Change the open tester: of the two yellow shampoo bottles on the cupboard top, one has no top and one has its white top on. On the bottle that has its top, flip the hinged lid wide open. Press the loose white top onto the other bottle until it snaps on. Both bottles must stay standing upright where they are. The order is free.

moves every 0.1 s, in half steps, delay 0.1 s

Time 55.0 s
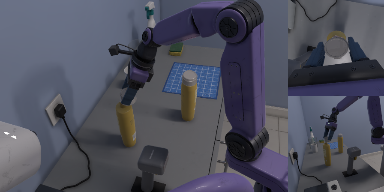C541 R470640409455589498496500600060e538559367

R484516499
R496520501
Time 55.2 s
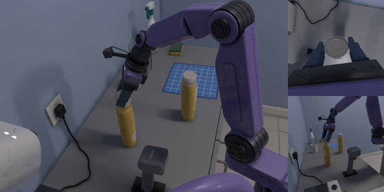C541 R469642409455589498496500600060e536560368

R500524500
R500526500
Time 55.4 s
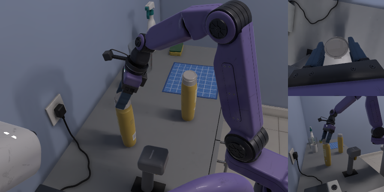C541 R469645409455589498496500600060e535560369

R502524500
R502520500
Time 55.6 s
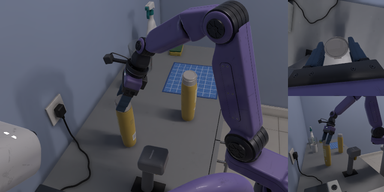C541 R469646409455589498496500600060e535560369

R500524500
R500524500
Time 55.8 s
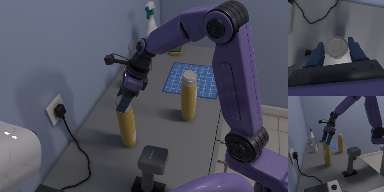C541 R469647409454589498496500600060e535560370

hold
hold
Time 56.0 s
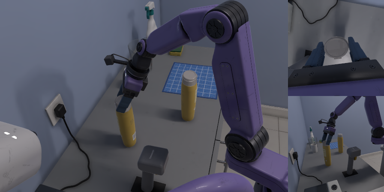C541 R469647409454589498496500600060e535560370

R502510498
R500502500
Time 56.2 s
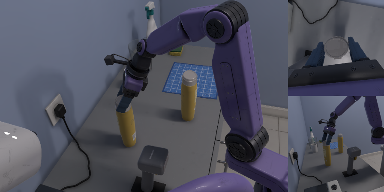C541 R469647409455589498496500600060e535560370

R500500500
R500500500500500500524
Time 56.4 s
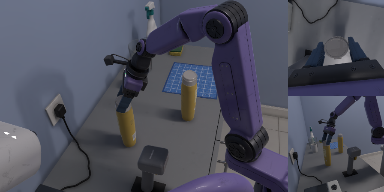C541 R469647409455589498496500600060e534560370

hold
hold
hold
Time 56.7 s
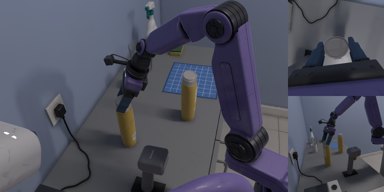C541 R469647409455589498496500600074e535560369

hold
hold
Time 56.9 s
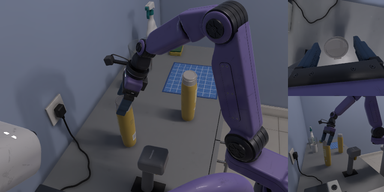C541 R469647409455589498496500600084e534560369

R500498500
R502492500
R502482500
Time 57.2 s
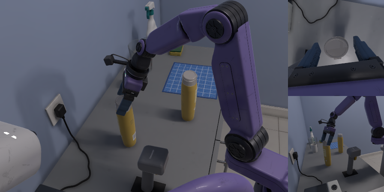C541 R469646409455589498496500600084e535560369

R507470503502498500500
R515460506506494497500
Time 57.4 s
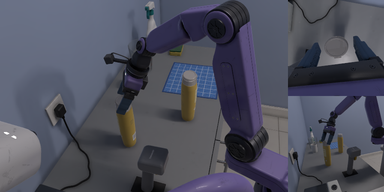C541 R469643409455589498495499600084e536560368

R537464514517484493500
R559474524531470489500
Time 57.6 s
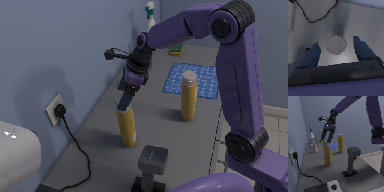C541 R471640410456590500492496600084e539558366

R584484538545454480500
R603490547556444472492
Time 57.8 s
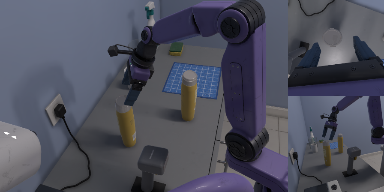C541 R479637413461592507478483596084e544557363

R612494550559438467500
R612494552558436462500
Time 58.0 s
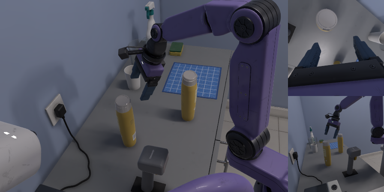C541 R491636419468593520455467583084e550556359

R608496550554440458500
R606496549549444455500
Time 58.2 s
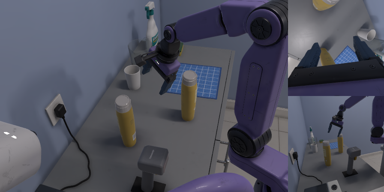C541 R503636425475591533432459561076e556556356

R605498547544446452500
R601498546542450450500
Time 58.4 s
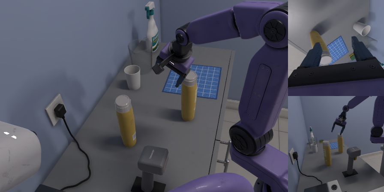C541 R515635430482588545415464537076e559556353

R579498535532462460500
R550500522520476472500
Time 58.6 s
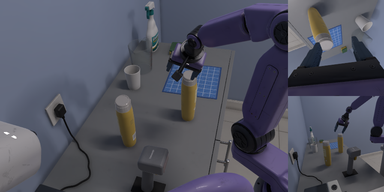C541 R527635435489582556403478513076e562557351

R524500510510488486500
R507500503503496495500
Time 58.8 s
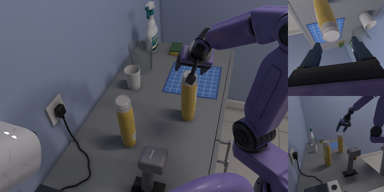C541 R530635436491580559402484507076e562557350

hold
hold
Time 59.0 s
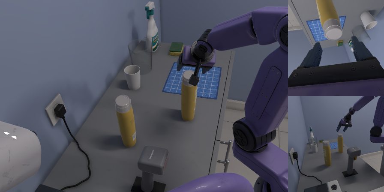C541 R530635437491580559401484506076e562557350

R500508510500502500494
R499518520500504500500
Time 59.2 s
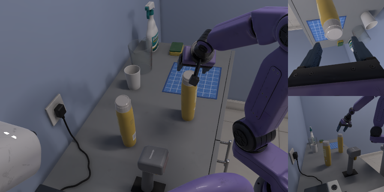C541 R530636437492580560401485507076e561556351

R499528520
R501532516
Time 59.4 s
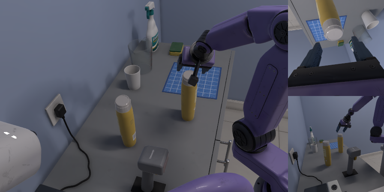C541 R530638439492580560402485508076e559556355

R501528508
R500520502
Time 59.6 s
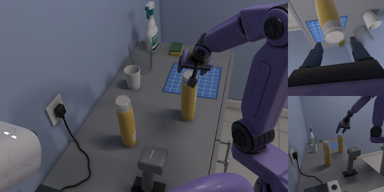C541 R530642441492580560402484508070e556556357

R500512500
hold
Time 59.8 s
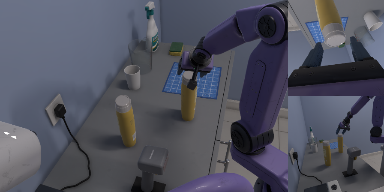C541 R530643441492580560402484508070e555556358

hold
R500498500500502500460
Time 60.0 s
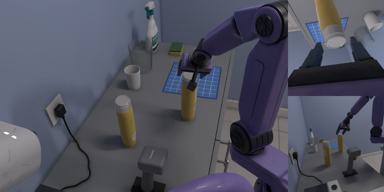C541 R530643441492580560402484508070e555556358

hold
hold
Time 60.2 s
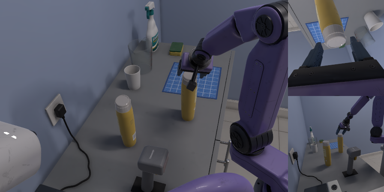C541 R530643441493580560402484509063e555556358

hold
hold
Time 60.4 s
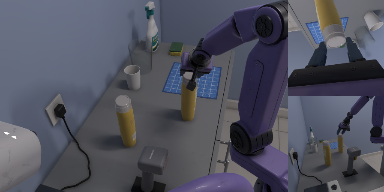C541 R530643441493580560402484509051e555556358

hold
R500502500
R500506500499500496500
R502510500501500492500
R504510499500500486500
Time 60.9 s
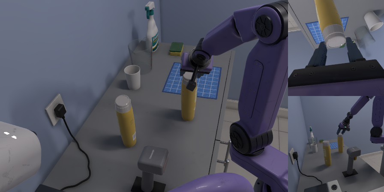C541 R530643441494580560401486509051e554556358

R506508499496500478500
R506506499496500476500
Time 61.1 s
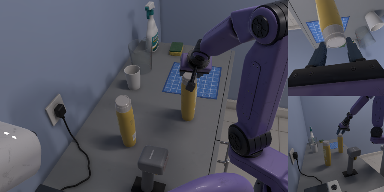C541 R530643441497580560401490509051e552556358

R502504500496500474500
R498502500496500474500
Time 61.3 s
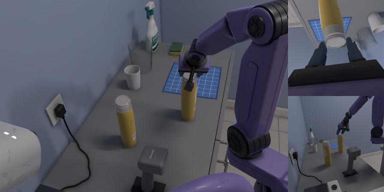C541 R530643441505580559400500509051e550556359

R498502500496500474500
R498500500496500474500
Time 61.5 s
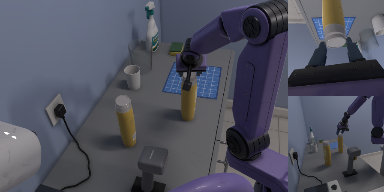C541 R530642441512580559401509509051e548557360

R498500498496500478500
R498502500498500486500
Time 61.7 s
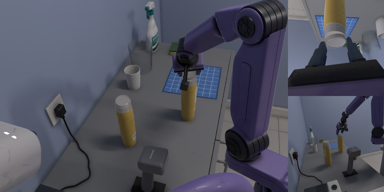C541 R530642441519579558402517509051e546557361

R500504500
hold
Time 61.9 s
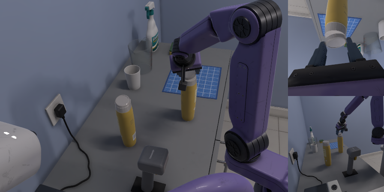C541 R529642441520579558402519509051e545557361

hold
R500502500
hold
R500500500
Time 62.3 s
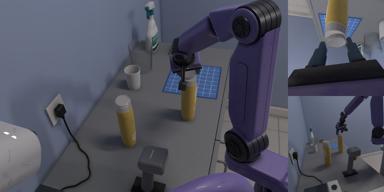C541 R530641441521579558402519509051e545557361

R500500500500500500527
hold
hold
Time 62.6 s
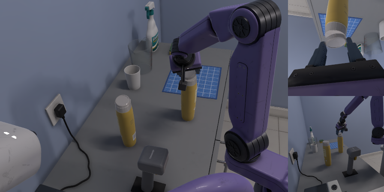C541 R530641441521579558402519509058e545557361

hold
R500500500498502500500
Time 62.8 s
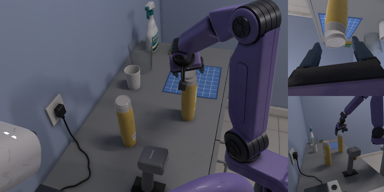C541 R529642441521579558402519509078e545557361

R500500498492508501500
R500500498487516504500
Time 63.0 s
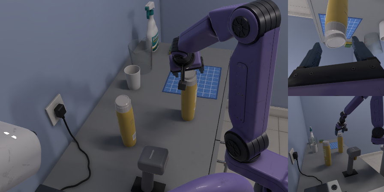C541 R529641441522582553403519512078e545557362

R499500496475528508500
R499498494466538512500
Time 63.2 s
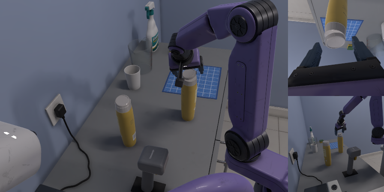C541 R529641441524586545403517519078e544558365

R497498492460544517500
R495498493459546519500
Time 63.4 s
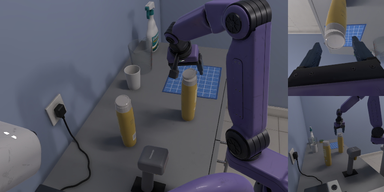C541 R529641440525593528407516533078e544559371

R495500495461546523500
R495500495464546526500
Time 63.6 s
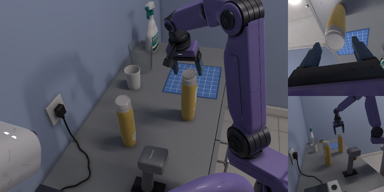C541 R528641439520597509412514546078e544560377

R495498495467546530500
R495498497469546532500
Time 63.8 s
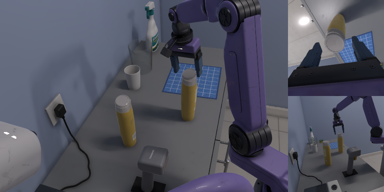C541 R528641438509599494420511559078e545562383

R496500499471546533500
R496500499474546537500
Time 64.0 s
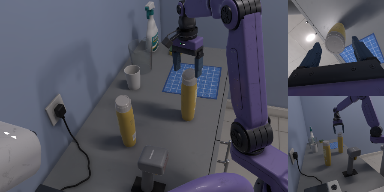C541 R527641438495598482431509572078e548563387

R496500499476546539500
R496500499480546540493
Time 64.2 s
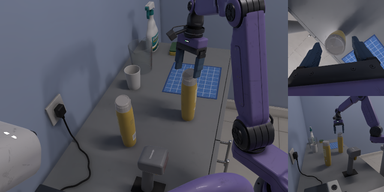C541 R527641438472593475447507584078e552564390

R498500500485546541500
R498500500487546543500
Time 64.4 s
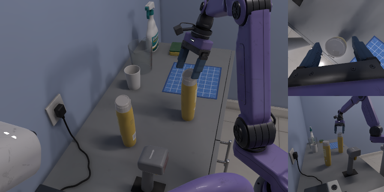C541 R527640438458587476458504591078e556563390

R498502500489546544500
R500502502493546544500
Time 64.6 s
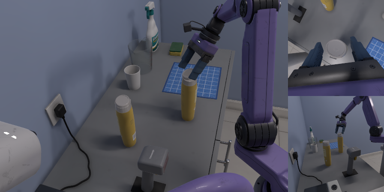C541 R526641438436575484478502598071e560563390

R500502502497546543500
R500502502501542540500
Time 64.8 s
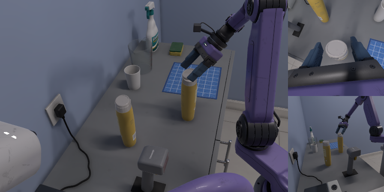C541 R526641438423563496495501600071e564562389

R500500500501532530500
R500500500501520520500
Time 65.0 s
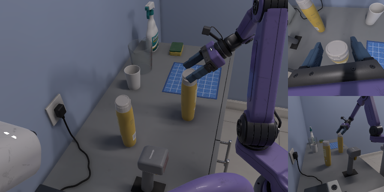C541 R527641439418557504504500600071e566562389

R500500500502510510500
hold
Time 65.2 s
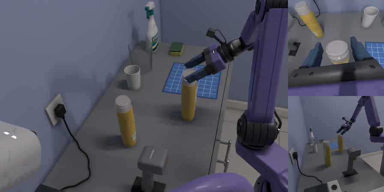C541 R527641439415553508509500600071e566562389

hold
R500500500500500500460
R500500500500500500460
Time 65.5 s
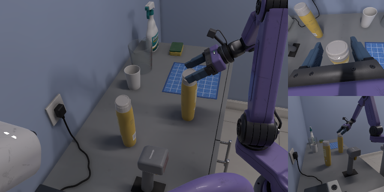C541 R527641439415553508509499600071e566562388

R500500500500500500460
hold
hold
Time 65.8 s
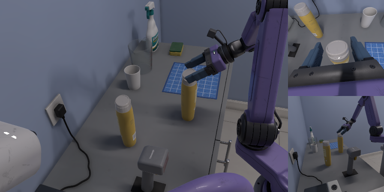C541 R527641439415553508509499600057e566562388

hold
R500500500499498496500
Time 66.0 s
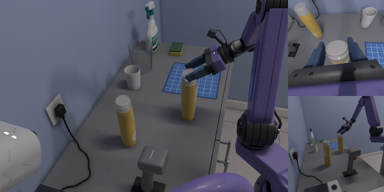C541 R527641439415553508509499600057e566562388

R498500500498498486500
R496498499498500474500
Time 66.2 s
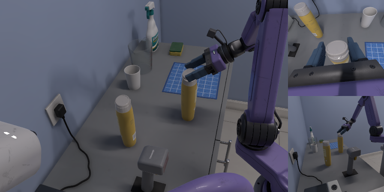C541 R527641439417555507508500600057e565562387

R494496499497502468500
R494496501496500466500
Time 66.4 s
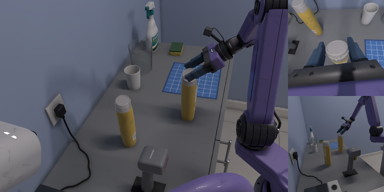C541 R526641439426567507509500600057e562560383

R494496501496500464500
R494496501496500464500
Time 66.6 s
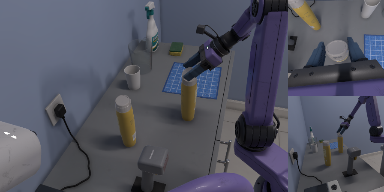C541 R525640439433574506508500600057e560559380

R492496499498500464500
R494498501498500464500
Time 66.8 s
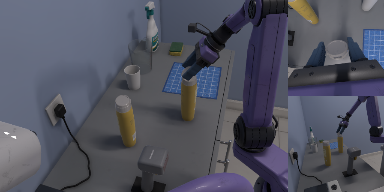C541 R525640439445583505508500600057e557559377

R494496501496500466500
R494496501496502466500
